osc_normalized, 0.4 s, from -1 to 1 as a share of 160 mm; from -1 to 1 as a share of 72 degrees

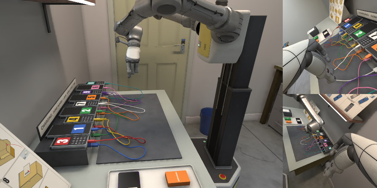R 477 -170 519, -13 12 -98, 72 69 0, 12, tips 16 31 122, 18 71 124, 7 47 80, -11 44 71. L 567 248 192, 8 1 -100, 7 -100 0, 10, tips 17 -32 122, 18 -69 124, 7 -47 81, -11 -43 71. Base. Camera 516 1117 487, -1 -91 -41, -100 1 0

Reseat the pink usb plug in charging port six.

[0.003, 0.002, -0.001, 0.000, 0.000, 0.000, 0.77, 0.000, 0.000, 0.000, 0.000, 0.000, 0.000, 0.000, 0.000, 0.000, 0.000, 0.000, 0.000, 0.551, 0.114, -0.329, 0.000, -0.006, 0.002, 0.79, 0.000, 0.000, 0.000, 0.000, 0.000, 0.000, 0.000, 0.000, 0.000, 0.000, 0.000, 0.000, 0.000, 0.000, 0.000]
